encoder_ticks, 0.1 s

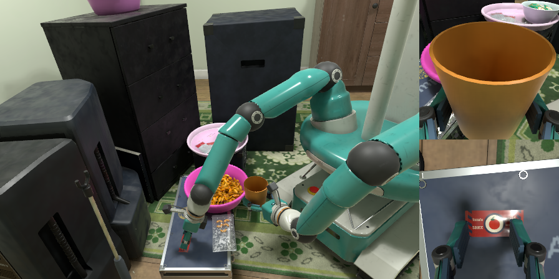R joints 7 90 44 -56 37 74, 682 -241 158, 27 -23 -93, -64 -77 0, 46. L joints -4 87 89 86 56 6, 428 -160 268, -8 -97 -25, -100 9 0, 70. Torso joints 78. Camera 898 370 955, -43 -73 -53, -83 55 -9
2127,3077,2552,1407,2468,2889,46,1998,3043,3063,3031,2684,2117,70,78

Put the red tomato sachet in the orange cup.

2133,3110,2501,1422,2472,2864,46,1998,3044,3062,3031,2685,2117,67,78
